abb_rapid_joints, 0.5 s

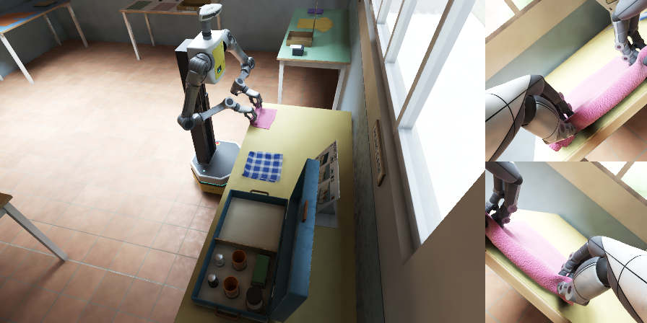R joints -18 25 -51 126 -39 -55 52, 377 -107 40, 32 6 -94, 93 18 33, 6, tips 17 42 133, 25 63 136, 6 65 135, -11 62 132. L joints 20 39 -92 125 -39 -85 93, 377 72 40, 32 -5 -94, -93 15 -33, 7, tips 16 -37 135, 25 -60 136, 6 -60 136, -12 -55 132. Torso joints 831. Base. Camera 819 -1765 1326, -22 67 -71, 96 26 -5
T_ROB_R: MoveAbsJ [-17.6,25.1,-51.4,126.0,-39.1,-54.5,51.7], vmax, fine, tool0;
T_ROB_R: g_MoveTo 5.8;
T_ROB_R: Set_thumb [17.3,42.4,133.0];
T_ROB_R: Set_index [25.0,63.5,135.5];
T_ROB_R: Set_middle [6.4,65.2,135.3];
T_ROB_R: Set_ring [-11.4,61.7,132.3];
T_ROB_L: MoveAbsJ [20.1,38.9,-92.2,124.9,-38.7,-84.7,92.9], vmax, fine, tool0;
T_ROB_L: g_MoveTo 7.0;
T_ROB_L: Set_thumb [16.2,-36.9,135.0];
T_ROB_L: Set_index [25.4,-59.8,135.8];
T_ROB_L: Set_middle [6.3,-60.3,135.8];
T_ROB_L: Set_ring [-11.6,-54.6,131.5];
Set_torso [831.1];
Set_base [0.0,0.0,0.0];

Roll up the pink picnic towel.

T_ROB_R: MoveAbsJ [-2.7,21.1,-48.7,132.5,-13.6,-85.4,40.2], vmax, fine, tool0;
T_ROB_R: g_MoveTo 0.0;
T_ROB_R: Set_thumb [22.2,80.9,112.2];
T_ROB_R: Set_index [20.8,38.6,124.6];
T_ROB_R: Set_middle [5.4,51.2,129.2];
T_ROB_R: Set_ring [-11.5,57.7,131.3];
T_ROB_L: MoveAbsJ [28.0,38.4,-82.3,132.9,-6.7,-91.4,83.9], vmax, fine, tool0;
T_ROB_L: g_MoveTo 0.0;
T_ROB_L: Set_thumb [22.2,-80.8,111.1];
T_ROB_L: Set_index [20.4,-34.9,123.8];
T_ROB_L: Set_middle [5.3,-46.3,128.8];
T_ROB_L: Set_ring [-11.5,-53.1,130.9];
Set_base [0.0,0.1,0.0];
